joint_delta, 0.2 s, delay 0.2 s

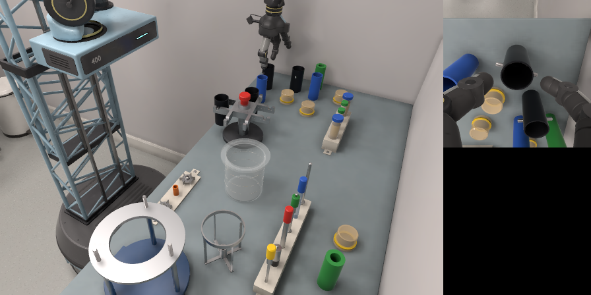R joints -46 42 4 104 -4 34 -38, 489 501 131, -1 0 -100, -1 100 0, 60, tips 0 -43 176, 30 125 157, 0 41 178, -30 125 157. Torso joints 608. Base. Camera 977 -676 746, -39 65 -65, 86 51 0

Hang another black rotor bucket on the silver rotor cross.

R501520502498493482491490t500505500i500500500m500495500r500500501 B500500500
